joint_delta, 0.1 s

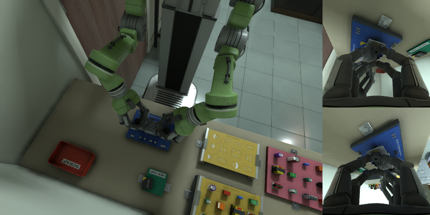R joints -5 -6 33 90 68 -119 -99, 522 -40 63, 25 49 -84, -89 46 0, 19, tips 19 -18 145, 18 18 145, -18 5 141, -18 -5 141. L joints -2 -21 66 62 66 -112 -114, 521 55 63, 20 -51 -84, 93 38 0, 21, tips 19 18 146, 18 -19 146, -18 -5 142, -18 6 142. Torso joints 753. Base. Camera 706 68 658, -41 -8 -91, -30 95 5

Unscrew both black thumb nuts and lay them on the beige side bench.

R518547504431605407418486t500533482i500456472m500471480r500529480 L472438509565396593611485t500481492i500528487m500514493r500486493 B500500500
